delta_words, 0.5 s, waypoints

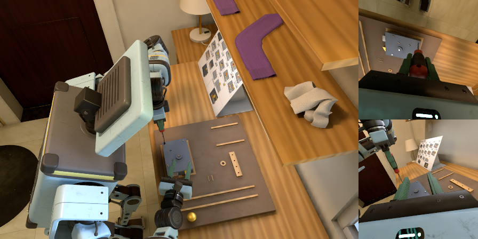R -60 946 550, 20 6 98, 98 0 -20, 46. L -145 937 741, 1 100 1, -20 -1 98, 33. Base. Camera 1152, -6 78 63, 100 7 0

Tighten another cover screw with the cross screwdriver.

R down 1 L down 3 cw 64 tipleft 1 close 13
